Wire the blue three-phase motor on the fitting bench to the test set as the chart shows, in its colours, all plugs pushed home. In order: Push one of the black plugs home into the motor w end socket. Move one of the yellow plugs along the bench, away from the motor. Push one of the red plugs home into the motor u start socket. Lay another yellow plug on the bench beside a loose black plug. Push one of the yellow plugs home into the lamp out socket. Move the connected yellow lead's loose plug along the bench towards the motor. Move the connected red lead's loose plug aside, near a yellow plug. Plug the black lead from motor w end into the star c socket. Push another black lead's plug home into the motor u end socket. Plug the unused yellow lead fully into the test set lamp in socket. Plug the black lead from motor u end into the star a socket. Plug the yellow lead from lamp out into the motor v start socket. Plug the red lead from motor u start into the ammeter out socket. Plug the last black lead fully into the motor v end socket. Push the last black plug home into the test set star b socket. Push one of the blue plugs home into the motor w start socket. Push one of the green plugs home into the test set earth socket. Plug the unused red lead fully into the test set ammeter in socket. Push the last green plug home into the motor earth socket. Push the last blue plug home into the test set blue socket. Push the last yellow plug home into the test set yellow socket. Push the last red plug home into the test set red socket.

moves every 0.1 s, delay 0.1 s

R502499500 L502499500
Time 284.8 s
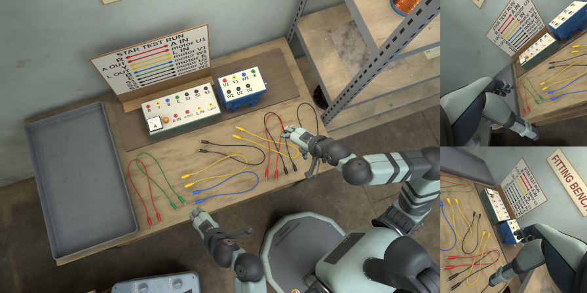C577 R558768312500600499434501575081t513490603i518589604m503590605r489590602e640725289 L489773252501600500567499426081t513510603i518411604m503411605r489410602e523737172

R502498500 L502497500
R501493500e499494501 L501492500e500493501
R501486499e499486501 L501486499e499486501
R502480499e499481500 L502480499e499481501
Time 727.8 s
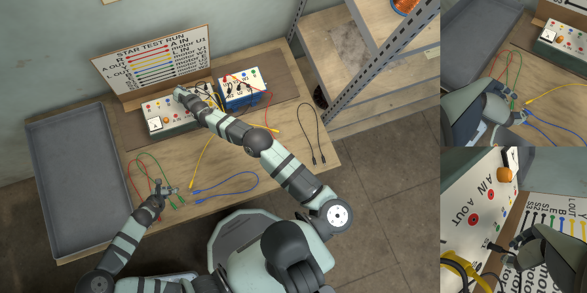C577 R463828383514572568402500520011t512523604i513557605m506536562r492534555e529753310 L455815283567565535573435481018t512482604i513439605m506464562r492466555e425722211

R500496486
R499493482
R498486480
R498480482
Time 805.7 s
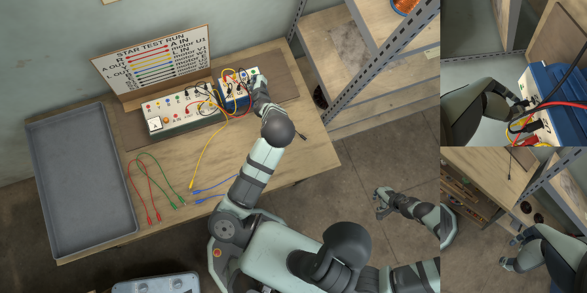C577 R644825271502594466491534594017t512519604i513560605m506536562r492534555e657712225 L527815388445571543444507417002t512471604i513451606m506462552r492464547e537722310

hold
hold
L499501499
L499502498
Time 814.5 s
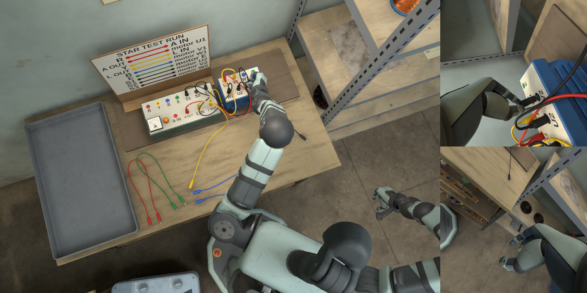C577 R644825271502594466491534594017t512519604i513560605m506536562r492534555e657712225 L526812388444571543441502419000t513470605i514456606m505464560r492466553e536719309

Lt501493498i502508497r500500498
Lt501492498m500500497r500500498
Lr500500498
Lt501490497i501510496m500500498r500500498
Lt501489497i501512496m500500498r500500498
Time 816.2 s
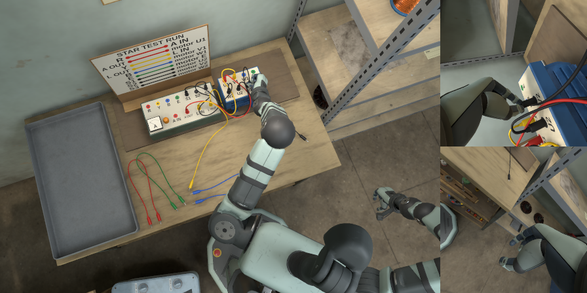C577 R644825271502594467491533594017t512519604i513560605m506536562r492534555e657712226 L527814388444570544441504420000t511469605i515457605m505462553r491464547e536721310

hold
hold
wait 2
L497503499
L498498499
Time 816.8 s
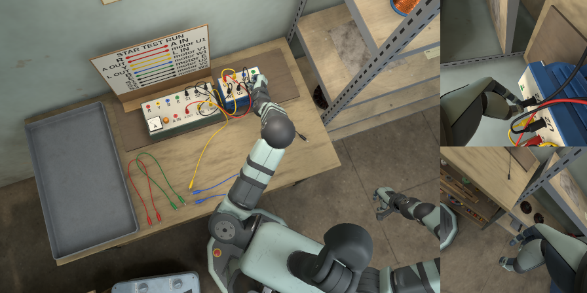C577 R644825271502594467491533594017t512519604i513560605m506536562r492534555e657712226 L527814387444571544441503420000t510469605i514457606m505462553r491464547e536721310

L499498499t503489496i501510496m500500502r501500501
Lt502500499i499497499m500501506r501502505
Lt502507500i499488500m500501507r500501505
Lt502508500i499487500m500500505r500501505
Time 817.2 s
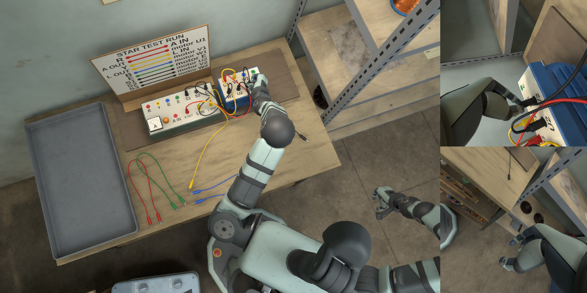C577 R644825271502594466491534594017t512519604i513560605m506536562r492534555e657712225 L527814387444571543441502419000t511470605i514455605m505463557r492465550e537720309

Lt501508500i499489500m500499503r500501504
Lt500504500i499495500m500500502r500501503
Li500499500
Lt500501500
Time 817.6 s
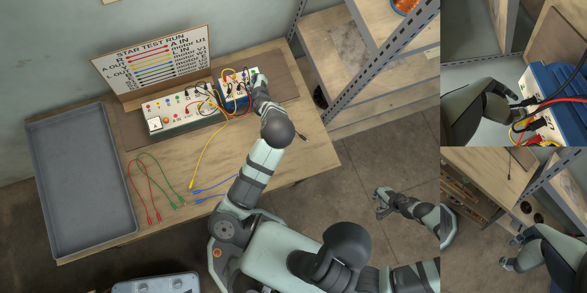C577 R644825271502594466491534594017t512519604i513560605m506536562r492534555e657712225 L527814387444571543441502419012t513478605i513443605m505463562r492466555e537720309

L502499497t500504500i500497500m500500501
L506497494
L510496491
L512494488
L514486487
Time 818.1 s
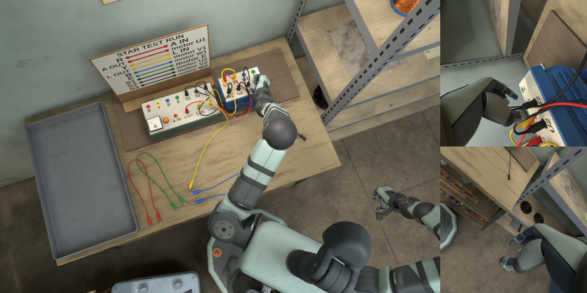C577 R644825271502594466491534594017t512519604i513560605m506536562r492534555e657712225 L529813385444571543441502419017t513481605i513441605m505463563r491466555e538719307

L513479488
L508485492
hold
hold
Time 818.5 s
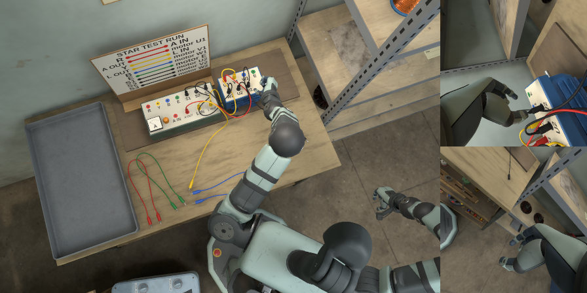C577 R644825271502594466491534594017t512519604i513560605m506536562r492534555e657712225 L535807381444571543441503419017t513481605i513440605m505463563r491466555e541714302

hold
hold
L501489497
L505479494500500499500
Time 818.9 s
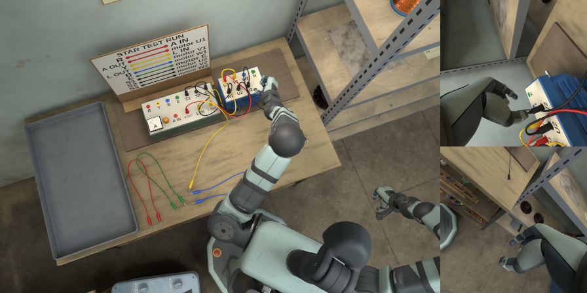C577 R644825271502594466491534594017t512519604i513560605m506536562r492534555e657712225 L535807381444571543441502419017t513481605i513440605m505463563r491466555e541714302

L514479489496501494500
L521486484491501489500
L523495483488501487500
L524504483488501486500
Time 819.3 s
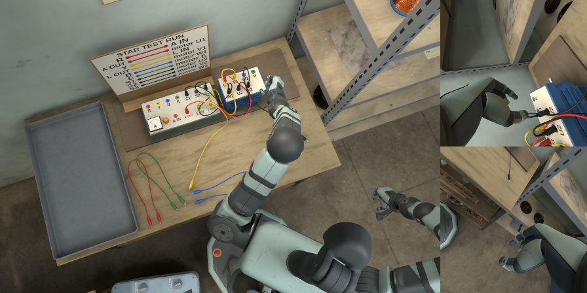C577 R644825271502594466491534594017t512519604i513560605m506536562r492534555e657712225 L541800377451578539440502420017t513481605i513440605m505463563r491466555e538706297

L524509484488501485500
L523512484488501485500
L522515484488501486500
L520517484488501486500
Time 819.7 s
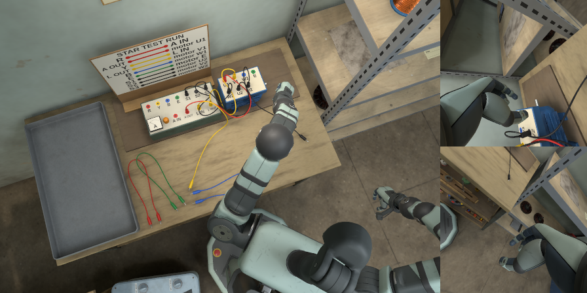C577 R644825271502594466491534594017t512519604i513560605m506536562r492534555e657712225 L553804369470593523439501420017t513481605i513440605m505463563r491466555e531704299

L520519485488501485500
L519520486488501485500
L518522487488501485500
L517523487489501485500
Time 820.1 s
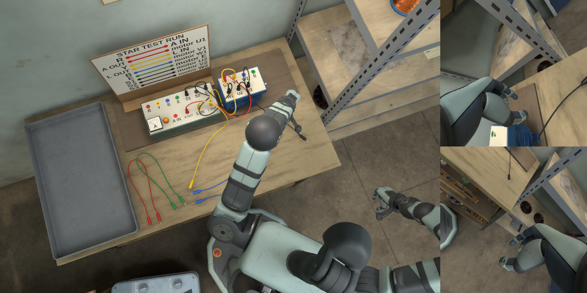C577 R644825271502594466491534594017t512519604i513560605m506536562r492534555e657712225 L563812362491599506438499421017t513481605i513440605m505463563r491466555e525708306

L516524487489501486500
L515525489489501486500
L514526489488501485500
L514528490488501485500
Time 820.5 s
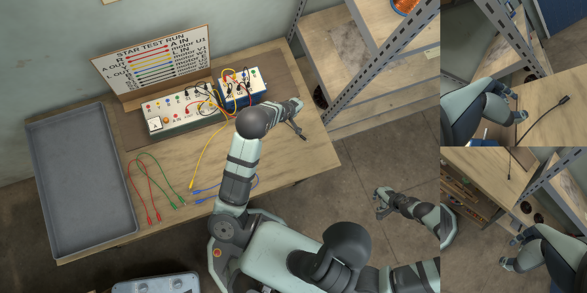C577 R644825271502594466491534594017t512519604i513560605m506536562r492534555e657712225 L572823356513599489437499422017t513481605i513440605m505463563r491466555e519719315

L512529491488501485500
L511530491488501485500
L509531493489501485500
L507532494489501486500
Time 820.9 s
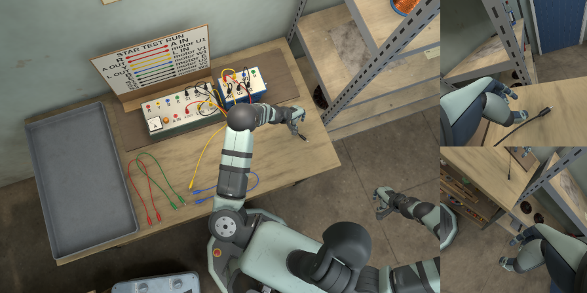C577 R644825271502594466491534594017t512519604i513560605m506536562r492534555e657712225 L578836352534589470436499423017t513481605i513440605m505463563r491466555e514737323

L504531495489500487500
L502527497491500488500
L501522498493500491500
L500517499496500494500
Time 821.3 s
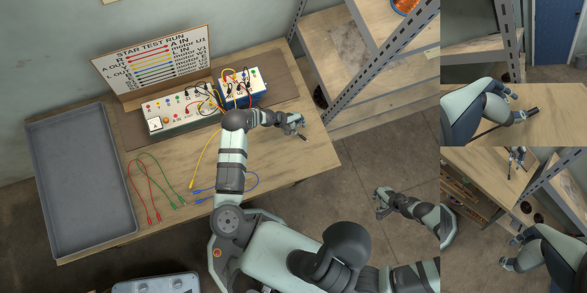C577 R644825271502594466491534594017t512519604i513560605m506536562r492534555e657712225 L581849350549576457435499424017t513481605i513440605m505463563r491466555e510759326

L500509499498500497500
hold
hold
hold
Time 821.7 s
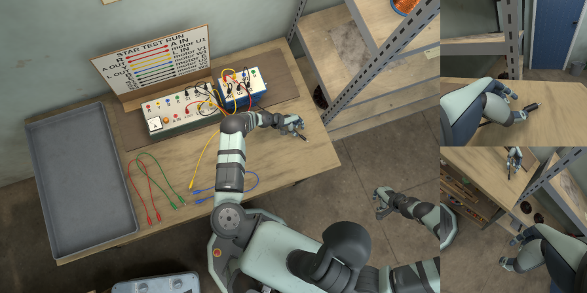C577 R644825271502594466491534594017t512519604i513560605m506536562r492534555e657712225 L582854350553571454435500424017t513481605i513440605m505463563r491466555e510767326

L499499499
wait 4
L501499499
hold
hold
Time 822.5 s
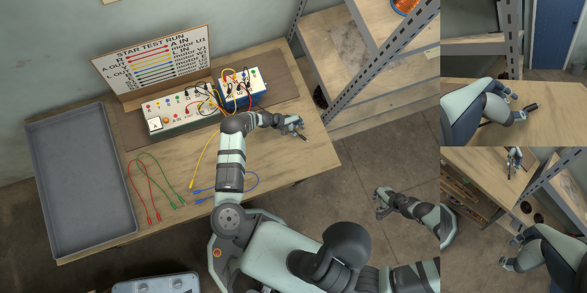C577 R644825271502594466491534594017t512519604i513560605m506536562r492534555e657712225 L582854350553571454435500424017t513481605i513440605m505463563r491466555e510767326

hold
L503502495t500498500i500501500
L506505491t500493499i500505499m500500499
L507508490t500498500i500501500m500501500
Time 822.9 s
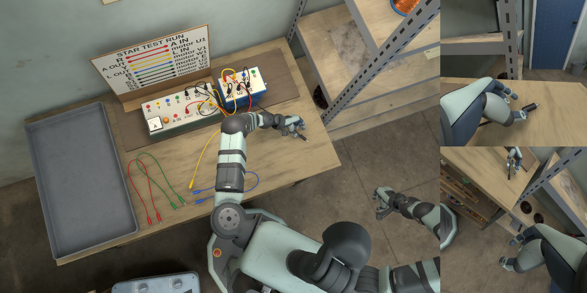C577 R644825271502594466491534594017t512519604i513560605m506536562r492534555e657712225 L583855348553571454435499424016t513481605i513441605m505463563r491466555e510767325

L506509492t500497500i500502500
L504510495t501493499i501507499m500500499r500500499
L502509497t500501500i500501500m500499500r500500501
hold
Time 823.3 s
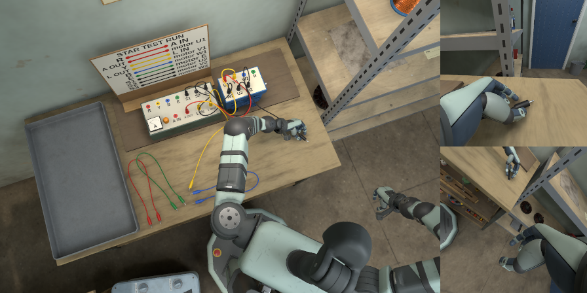C577 R644825271502594466491534594017t512519604i513560605m506536562r492534555e657712225 L586859346553571454435499424007t513474604i513446605m505464562r491466555e513770325

Lm500500501r500500501
L499500498i500498501
Lt499503500
Lt499500500i499500500
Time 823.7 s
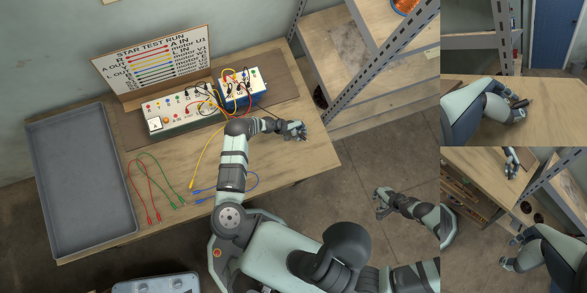C577 R644825271502594466491534594017t512519604i513560605m506536562r492534555e657712225 L586860346553571454435500424012t513478604i513444606m505463563r491466556e513772324

L499501499t499496501i500504500
Li500506500
Lt499495500
L499502499t499493500i501507500
Lt498493499i500506499
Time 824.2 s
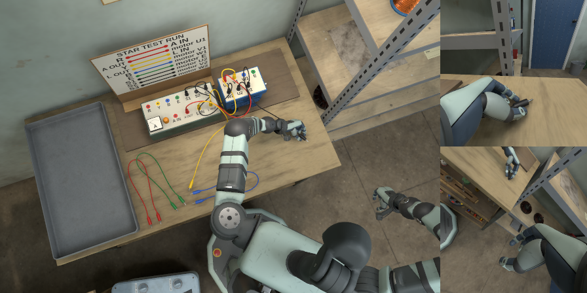C577 R644825271502594466491534594017t512519604i513560605m506536562r492534555e657712225 L586860346553571454435500424007t514475605i513448606m505463563r491466556e513772324

L499502499500500500500t498494499i500507499
Lt499494498i501507498m500500499r500500499
Lt500487495i502513495m500500498r500500498
L499500498t501480492i504520491m500500497r500500497
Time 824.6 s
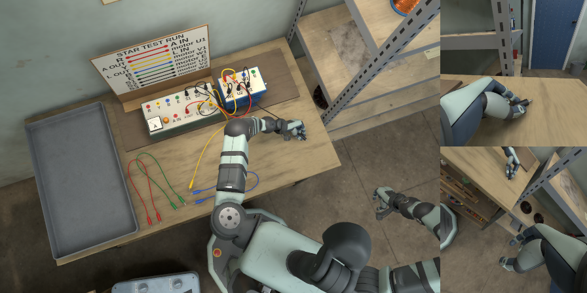C577 R644825271502594466491534594017t512519604i513560605m506536562r492534555e657712225 L586860346554571454435500424003t514473605i513451606m505464562r491466556e513772324

L499490498501500501500t501479492i504520491m500500497
L499477499502500502500t501479492i504520491m500500497r500500498
L499461500505501504500t500485495i503515494m500500497r500500498
Re500500502 L498451499509503506500t500490497i502510497r500500498e497444503
